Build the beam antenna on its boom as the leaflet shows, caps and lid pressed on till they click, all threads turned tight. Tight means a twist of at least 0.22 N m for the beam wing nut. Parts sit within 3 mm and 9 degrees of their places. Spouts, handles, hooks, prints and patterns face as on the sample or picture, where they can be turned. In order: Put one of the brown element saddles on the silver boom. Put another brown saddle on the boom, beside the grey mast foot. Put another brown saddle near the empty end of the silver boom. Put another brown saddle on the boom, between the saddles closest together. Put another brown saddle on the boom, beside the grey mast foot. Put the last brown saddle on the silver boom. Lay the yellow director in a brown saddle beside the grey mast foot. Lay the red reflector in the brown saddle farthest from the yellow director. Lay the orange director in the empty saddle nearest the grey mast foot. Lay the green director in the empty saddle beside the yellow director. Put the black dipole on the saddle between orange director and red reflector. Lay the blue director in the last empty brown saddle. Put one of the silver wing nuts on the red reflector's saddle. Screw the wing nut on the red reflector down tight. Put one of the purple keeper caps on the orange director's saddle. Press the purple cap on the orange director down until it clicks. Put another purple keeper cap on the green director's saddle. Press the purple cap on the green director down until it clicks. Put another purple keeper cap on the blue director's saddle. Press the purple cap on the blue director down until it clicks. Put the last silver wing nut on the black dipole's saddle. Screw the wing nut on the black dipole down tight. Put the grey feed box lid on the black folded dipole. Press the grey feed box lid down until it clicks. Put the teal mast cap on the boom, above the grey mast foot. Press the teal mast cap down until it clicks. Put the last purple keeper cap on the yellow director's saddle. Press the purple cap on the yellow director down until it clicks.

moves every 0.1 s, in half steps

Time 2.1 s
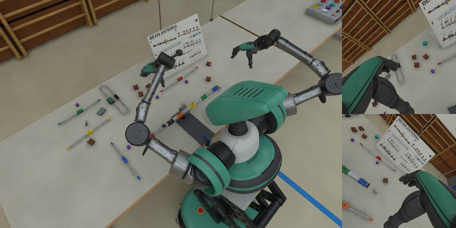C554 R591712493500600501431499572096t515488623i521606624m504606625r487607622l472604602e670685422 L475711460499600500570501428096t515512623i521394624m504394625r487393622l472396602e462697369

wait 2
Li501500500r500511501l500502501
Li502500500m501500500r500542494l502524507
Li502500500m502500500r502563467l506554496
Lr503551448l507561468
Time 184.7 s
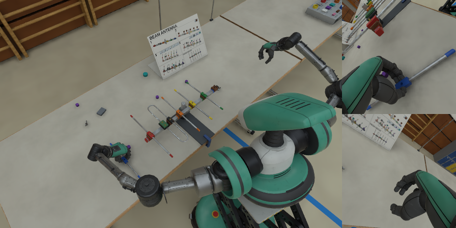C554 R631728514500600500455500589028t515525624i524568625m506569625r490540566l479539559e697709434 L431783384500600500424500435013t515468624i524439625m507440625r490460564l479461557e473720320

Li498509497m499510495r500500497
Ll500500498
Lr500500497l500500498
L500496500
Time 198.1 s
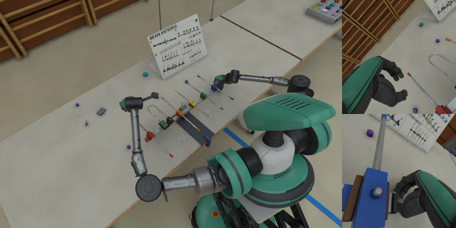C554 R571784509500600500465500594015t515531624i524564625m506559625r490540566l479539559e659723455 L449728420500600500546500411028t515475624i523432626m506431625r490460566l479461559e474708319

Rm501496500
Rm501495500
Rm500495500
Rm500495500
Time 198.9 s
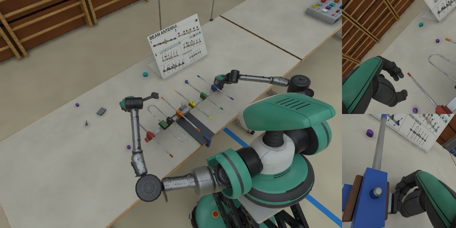C554 R571784509500600500465500594005t516537623i523561625m506551624r490540564l479539558e659723455 L449728420500600500546500411028t515475624i523432626m506431625r490460566l479461559e474708319

Rm500499500r500500497l501501497
Rt500503499m500498499r500500497
Rt500504499i500498500r500500497l500500498
Ri500497500r500500497l500500498
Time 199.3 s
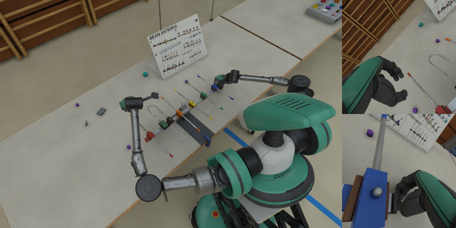C554 R571784509500600500465500594004t515537623i523561625m506551624r490540561l479540555e659723455 L449728420500600500546500411028t515475624i523432626m506431625r490460566l479461559e474708319

Rl500500498
R502494498t501505499i500496499m500497499r500501497l500501498
R502482498l500501498e502486500
R502458496500498500500t501506498e508478499
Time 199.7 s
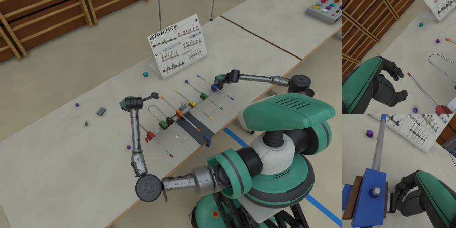C554 R571782509500600500465500594003t515537623i524560625m506551624r490541557l479541552e660722455 L449728421500600500546500411028t515475624i523432626m506431625r490460566l479461559e474708319

R505432490500494500500t501507498i499496499m500497499r499501499l500501499e516472499
R512416479500488500500e532470494
R518406469500482500500m500496499r499501499e541466489
R517404459500478500500t501507498r500502499e541466487
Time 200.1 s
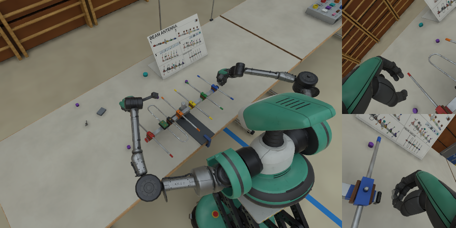C554 R574766505500600500457500590003t516537623i524560625m507550624r490542556l478542551e666716453 L449728421500600500546500411028t515475624i523432626m506431625r490460566l479461559e474708319

R512408451500476500500t501508497i499495498m499496498
R497422440498476500500t500509497i499494498m499496498
R480442425498476498500
R463462415500476498500
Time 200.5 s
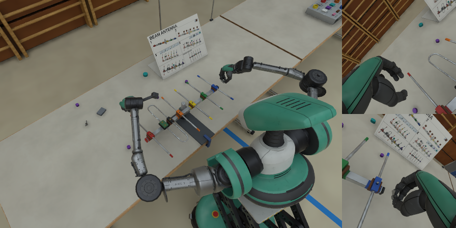C554 R573749492500600500442500582002t515537623i523560625m506550624r490543556l478542551e671711452 L449728420500600500546500411028t515475624i523432626m506431625r490460566l479461559e474708319

R451476409500476500500
R447484408498478500500e475484508
R447486410498480500500
R449486410498480500500
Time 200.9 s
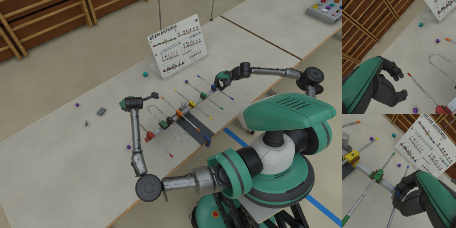C554 R562745473500600500430500571002t515537623i523560625m506550624r490543556l478542551e665708453 L449728420500600500546500411028t515475624i523432626m506431625r490460566l479461559e474708319

R449486410500478500500
R449486414500478500500
R454486421498480500500
R463490437498486500500e462486505
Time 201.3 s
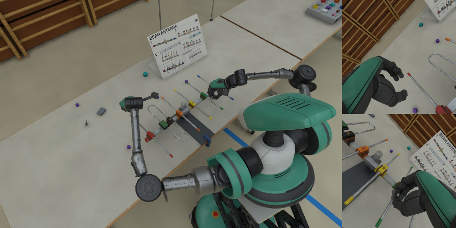C554 R552742454501600500419500559002t515537623i523560625m506550624r490543556l478542551e655706455 L449728420500600500546500411028t515475624i523432626m506431625r490460566l479461559e474708319

R477494458500490500500
R488496477
hold
hold
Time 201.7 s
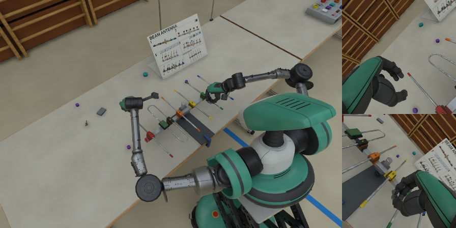C554 R548741448501600500417500556002t515537623i523560625m506550624r490543556l478542551e651704456 L449728420500600500546500411028t515475624i523432626m506431625r490460566l479461559e474708319

R500500500
hold
B501503502
B502512507
B505525515
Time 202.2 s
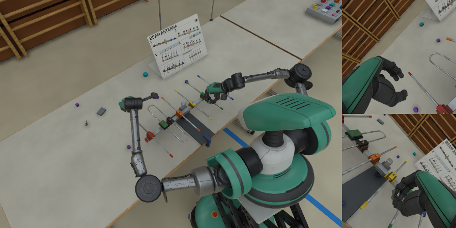C554 R546741447500600500416500555002t515537623i523560625m506550624r490543556l478542551e649705455 L448727419499600500547500412028t515475624i523432626m506431625r490460566l479461559e472708318

B507538523
B509548529
B510556534
B510561537
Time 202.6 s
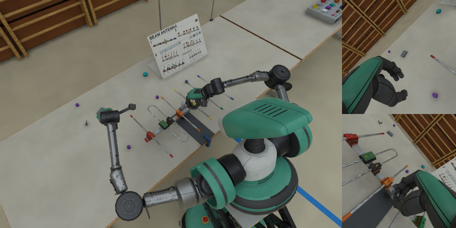C554 R518741436500600500412500548002t515537623i523560625m506550624r490543556l478542551e620705453 L422728400500600500554500416028t515475624i523432626m506431625r490460566l479461559e455708301

B510562538
B510561537
B510557535
B509549531
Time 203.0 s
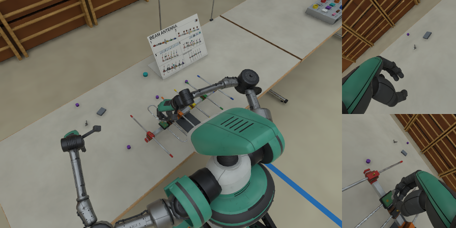C554 R482741417501600500407501538002t515537623i523560625m506550624r490543556l478542551e582705446 L390728370500600500563500422028t515475624i523432626m506431625r490460566l479461559e435708277

B507539525
B505528517
B503516509
Rt502509498m500496498
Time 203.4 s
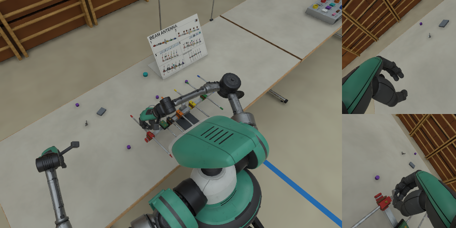C554 R465741406501600501405501533002t515537623i523560625m506550624r490543556l478542551e563704440 L376728354500600501567500426028t515475624i523432626m506431625r490460566l479461559e426708263

R506498504498500502500
hold
hold
hold
